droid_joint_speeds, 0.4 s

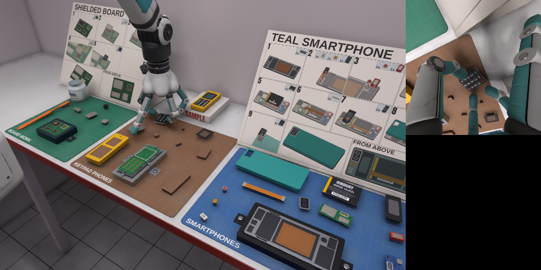R joints 9 55 89 0 36 84, 639 -88 17, 0 0 -100, -6 -100 0, 46, tips 0 -31 132, 113 -37 129, 19 25 132, -18 25 132, -111 -36 131. Torso joints 693. Camera -36 -399 472, 78 22 -58, 26 -96 -1

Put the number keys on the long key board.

[0.00, 0.03, -0.02, 0.00, -0.02, 0.00, 0.71, 0.000, 0.000, 0.000, 0.000, 0.000, 0.000, 0.000, 0.000, 0.000, 0.000, 0.000, 0.000, 0.000, 0.000, 0.000, 0.000]
